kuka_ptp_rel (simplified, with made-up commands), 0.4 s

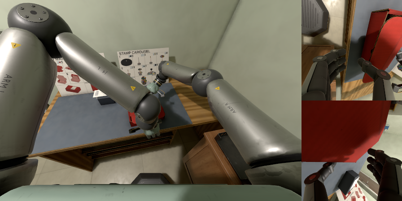R joints 90 -1 -123 36 -53 79 -2, 585 55 99, -50 63 -59, -61 23 76, 79, tips 0 -49 145, 23 48 147, 0 47 147, -23 48 147. L joints 116 4 -114 132 -64 -13 48, 392 -6 100, 33 -8 -94, 92 26 30, 29, tips 0 24 145, 23 -23 146, 0 -22 146, -23 -23 147. Torso joints 737. Base. Head 0 48. Camera 135 0 612, 67 0 -75, 0 -100 0

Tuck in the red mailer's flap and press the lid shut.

R: GRIP(78.7)
L: PTP_REL {A1 -0.23, A2 0.27, A3 -0.18, A4 0.13, A5 0.30, A6 -0.45, A7 -0.14}
L: GRIP(29.8)
